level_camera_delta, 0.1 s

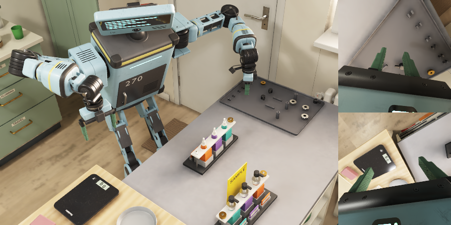R -332 1038 1185, 0 100 0, 83 0 55, 110. L 332 1266 1717, 0 100 0, 15 0 99, 40. Base. Camera 1362, -4 63 78, 100 6 0

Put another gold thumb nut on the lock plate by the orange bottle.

R500500500 L528510545500466499500 B500500500
